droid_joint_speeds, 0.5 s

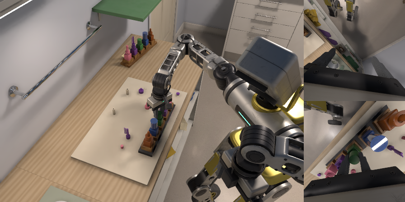R joints 64 86 -70 133 -96 87 -60, 300 -323 916, 0 -1 -100, 96 30 -1, 28. L joints -12 136 44 107 -40 96 -137, 329 234 1204, 0 0 -100, 0 100 0, 110. Torso joints 401. Base. Camera 640 445 1837, -26 -66 -70, -94 35 1

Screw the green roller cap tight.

[-0.08, 0.01, 0.08, 0.00, 0.01, -0.02, 2.11, 0.81, 0.00, 0.00, 0.00, 0.00, 0.00, 0.00, 0.00, 0.00, 0.000, 0.000, 0.000, 0.000]
